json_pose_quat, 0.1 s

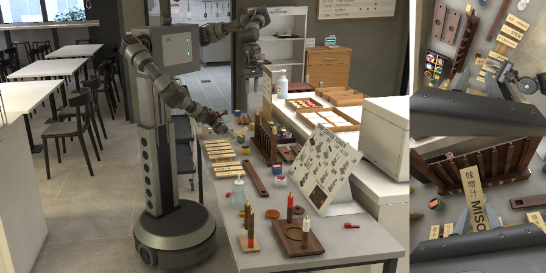R 427 120 124, 41 63 -66, 82 -56 -3, 35. L 518 169 386, 0 0 -100, -47 -88 0, 34. Base. Camera 1722 -1397 855, -66 66 -35, 71 70 -3
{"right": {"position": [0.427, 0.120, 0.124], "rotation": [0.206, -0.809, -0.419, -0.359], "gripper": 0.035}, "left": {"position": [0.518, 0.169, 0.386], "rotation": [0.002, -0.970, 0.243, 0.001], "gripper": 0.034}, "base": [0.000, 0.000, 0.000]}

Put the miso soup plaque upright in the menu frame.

{"right": {"position": [0.444, 0.143, 0.150], "rotation": [0.248, -0.767, -0.403, -0.434], "gripper": 0.025}}
